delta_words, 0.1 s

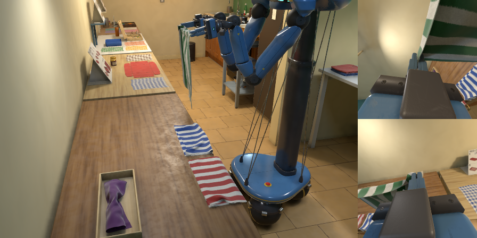R 20 239 1801, -97 13 -20, -20 0 98, 2. L 64 248 1572, -96 21 -19, 20 98 4, 6. Base. Camera 1540, -1 42 91, 100 2 0

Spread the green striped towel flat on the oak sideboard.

R left 3 down 1 near 2 tipaway 0 close 1 L left 2 down 2 near 2 tipaway 0 close 6 B498499500
